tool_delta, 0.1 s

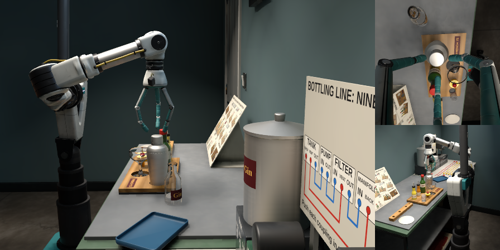R -114 246 1199, -1 100 1, -84 -1 55, 57, tips 0 -35 200, 30 18 199, -30 18 199. Base. Camera 481, 0 19 98, 100 2 0

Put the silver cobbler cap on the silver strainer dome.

R482526467508499500519t500489500i510505500m490505500 B500500500
